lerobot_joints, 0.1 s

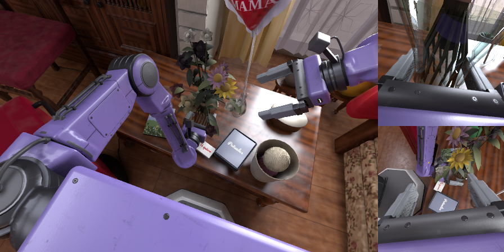R joints 116 56 70 113 126 63 -83, 438 -61 730, -11 74 -67, 97 23 9, 94. L joints 87 1 23 100 -39 115 118, 521 101 435, 99 -4 -14, -4 -100 -1, 86. Torso joints 401. Camera 113 21 1098, 45 15 -88, 33 -95 0
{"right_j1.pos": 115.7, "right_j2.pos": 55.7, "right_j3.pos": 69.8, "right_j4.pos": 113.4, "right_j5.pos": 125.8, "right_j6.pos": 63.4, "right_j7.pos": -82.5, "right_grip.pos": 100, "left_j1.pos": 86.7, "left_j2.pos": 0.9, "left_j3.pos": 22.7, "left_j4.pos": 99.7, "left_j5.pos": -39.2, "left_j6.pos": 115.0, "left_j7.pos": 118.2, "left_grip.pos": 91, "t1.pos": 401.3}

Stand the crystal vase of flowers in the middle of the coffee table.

{"right_j1.pos": 115.7, "right_j2.pos": 55.8, "right_j3.pos": 69.8, "right_j4.pos": 113.5, "right_j5.pos": 125.8, "right_j6.pos": 63.3, "right_j7.pos": -82.5, "right_grip.pos": 100, "left_j1.pos": 88.6, "left_j2.pos": 3.1, "left_j3.pos": 24.5, "left_j4.pos": 98.2, "left_j5.pos": -37.5, "left_j6.pos": 109.5, "left_j7.pos": 119.2, "left_grip.pos": 80, "t1.pos": 401.7}
